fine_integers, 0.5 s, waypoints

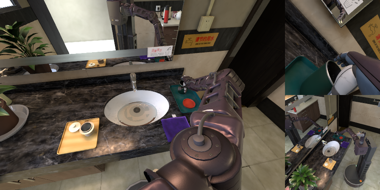R 348 -732 76, 16 -33 -93, 69 -64 35, 81, tips 12 -17 100, 18 96 100, 3 96 102, -11 96 99, -24 94 82. Base. Head -44 46. Camera 107 -61 639, 49 -48 -72, -70 -71 0
34820,-73152,7570,25461,10714,260,8060,1221,-1713,9985,1792,9554,10017,303,9648,10159,-1063,9626,9854,-2375,9357,8176,0,0,0,-7759,8076

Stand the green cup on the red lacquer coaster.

34822,-73139,7556,25460,10720,258,6739,1226,-157,10485,1790,7903,10543,308,7496,10517,-1057,7459,10214,-2287,7923,9073,8,-1,3,-7745,8075
